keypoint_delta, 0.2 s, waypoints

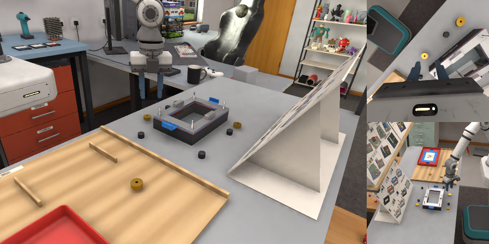R -79 281 689, 0 100 1, 97 0 24, 38. Base. Camera 369, 3 47 88, 100 -6 0

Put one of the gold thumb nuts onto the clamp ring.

R490526498501500492497501505 B500500500
